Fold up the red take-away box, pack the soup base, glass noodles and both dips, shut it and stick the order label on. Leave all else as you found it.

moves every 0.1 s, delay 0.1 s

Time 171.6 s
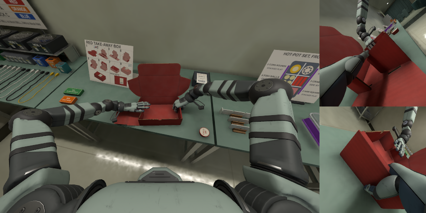C555 R529650347499600500401499489003t514533604i520549605m503548604r490547602e579559301 L466650341549587498416547473026t544415566i522382585m503371586r486379582e394579288 E500554

L500506492t510505501r500500501
L500508493496501501500t511505500
L499508492t509504500
L499508491497501501500t508505501r499499499
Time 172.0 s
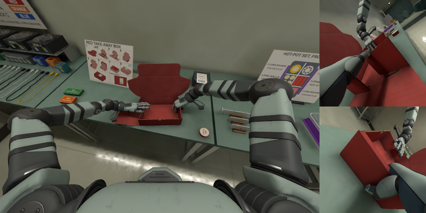C555 R529650347499600501401499489003t514533604i520549605m503548604r490547601e579559301 L466650340548587491415544470027t549416566i522382585m503371586r486379583e394578288 E500554

L499509491497501501500t507505502
L499509491497501501500t506505502i500501500
L499509490t507505502i500498497r500499498
Rt505535477i496479489 L499509490497501500500t507505502
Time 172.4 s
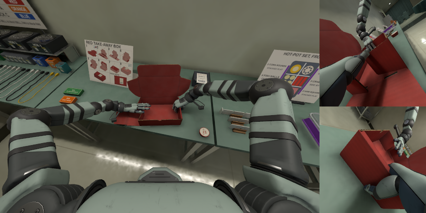C555 R529650347499600501401499489003t514533604i520549605m503548604r490547601e579559301 L466650338548587489415543469025t549414563i522382585m503371586r485378582e394578288 E500554

L499509490t507504502r500500499
L499510491498500501500t509506502r500500501
Lt508506502
Lt507505503
